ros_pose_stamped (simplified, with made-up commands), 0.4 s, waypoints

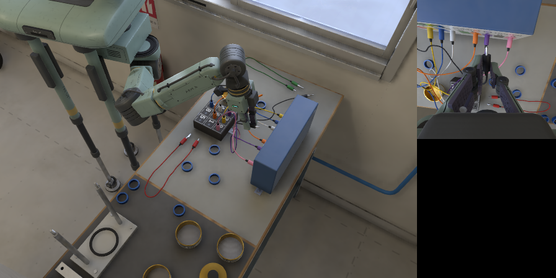R 700 -238 1109, 23 1 -97, -15 -99 -5, 12. Base. Camera 808 -895 1963, -20 54 -82, 95 31 -3
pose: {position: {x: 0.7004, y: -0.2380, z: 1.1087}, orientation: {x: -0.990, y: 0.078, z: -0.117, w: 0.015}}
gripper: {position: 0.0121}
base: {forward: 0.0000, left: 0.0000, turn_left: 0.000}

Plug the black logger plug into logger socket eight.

pose: {position: {x: 0.7073, y: -0.2616, z: 1.0181}, orientation: {x: -0.993, y: 0.122, z: -0.001, w: 0.000}}
gripper: {position: 0.0000}
base: {forward: -0.0001, left: 0.0000, turn_left: 0.000}
